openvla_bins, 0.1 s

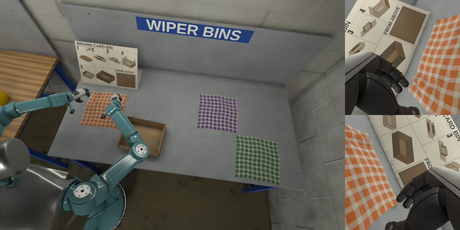R -348 -72 1212, 11 25 96, -31 -91 27, 37, tips 15 20 125, 21 73 125, 4 73 125. L -585 -112 1215, -13 21 97, -60 76 -24, 37, tips 15 -21 124, 21 -73 125, 4 -73 125. Base. Camera 1978, 5 -44 -90

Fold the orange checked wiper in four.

126 130 131 124 128 137 99 128 128 128 128 128 128 128 128 128 129 132 131 124 126 117 100 128 128 128 128 128 128 128 128 128 128 128 128
